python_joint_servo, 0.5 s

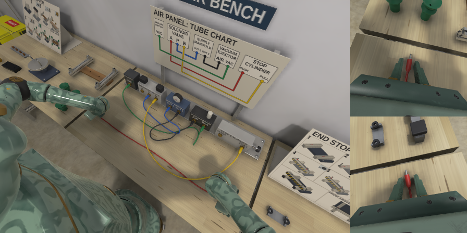R joints 86 58 -124 106 81 -100 3, 384 -447 16, 2 -59 -81, -100 -3 0, 28. L joints 65 57 -95 107 85 -120 11, 380 407 17, 0 59 -81, 100 0 0, 28. Torso joints 383. Base. Camera 193 -231 811, 46 27 -85, 56 -83 4
right.servo_j([1.499, 1.008, -2.161, 1.845, 1.421, -1.751, 0.060])
right.gripper.move(0.028)
left.servo_j([1.126, 0.995, -1.665, 1.876, 1.491, -2.102, 0.189])
left.gripper.move(0.028)
torso.move(0.383)
base.move(0.000, 0.000, 0.000)

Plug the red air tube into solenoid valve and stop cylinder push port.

right.servo_j([1.497, 1.006, -2.159, 1.841, 1.419, -1.743, 0.048])
right.gripper.move(0.000)
left.servo_j([1.124, 0.995, -1.665, 1.874, 1.487, -2.098, 0.187])
left.gripper.move(0.000)
